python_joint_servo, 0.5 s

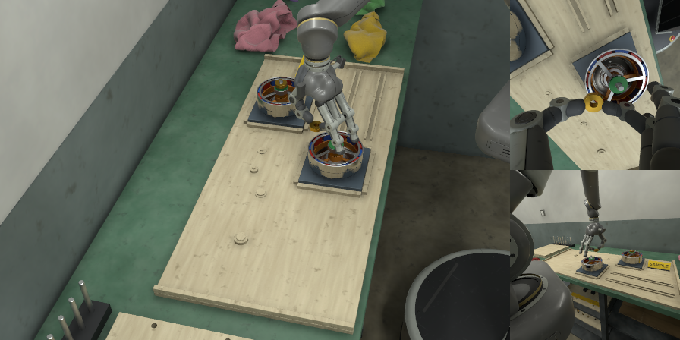R joints -7 32 34 104 -38 59 -138, 504 298 143, -1 1 -100, -99 12 1, 25, tips 0 -27 158, 30 95 176, 0 21 160, -30 99 174. Torso joints 807. Camera -224 1376 1174, 49 -56 -67, -78 -62 -6
arm.servo_j([-0.126, 0.563, 0.586, 1.818, -0.656, 1.026, -2.403])
arm.gripper.move(0.025)
arm.move_thumb(0.000, -0.027, 0.158)
arm.move_index(0.030, 0.095, 0.176)
arm.move_middle(0.000, 0.021, 0.160)
arm.move_ring(-0.030, 0.099, 0.174)
torso.move(0.807)

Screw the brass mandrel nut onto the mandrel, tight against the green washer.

arm.servo_j([-0.021, 0.520, 0.732, 1.975, -0.722, 0.970, -2.884])
arm.gripper.move(0.010)
arm.move_thumb(0.000, -0.020, 0.155)
arm.move_index(0.030, 0.095, 0.177)
arm.move_middle(0.000, 0.011, 0.155)
arm.move_ring(-0.030, 0.094, 0.176)
